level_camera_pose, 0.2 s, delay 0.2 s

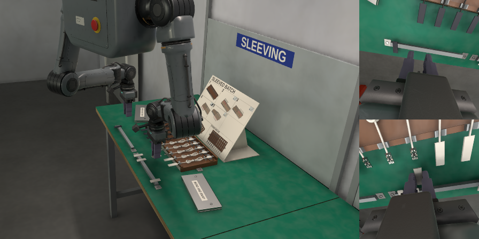R -71 770 1329, 0 100 0, 41 0 -91, 15. L -226 693 1589, 0 100 0, 41 0 -91, 23. Base. Camera 809, 2 41 91, 100 -4 0
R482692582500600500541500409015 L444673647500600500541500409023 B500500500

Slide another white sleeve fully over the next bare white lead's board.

R484692583500600500541500409000
